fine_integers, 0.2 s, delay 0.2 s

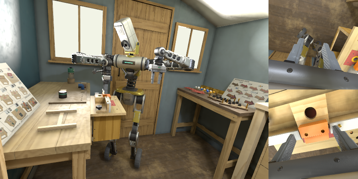R 377 -94 981, 1 -1 -100, -87 -50 -1, 84. L 337 267 1090, 1 0 -100, 51 -86 1, 42. Base. Camera 1258 298 1251, -95 -18 -25, -21 97 10
37678,-9407,98146,-27214,15677,-205,8373,33669,26715,108984,30253,8218,107,4165,0,0,0

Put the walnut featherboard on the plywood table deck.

37302,-2006,101799,-27246,15683,-267,8773,33746,26939,109265,30279,8237,101,4165,-4,-1,0
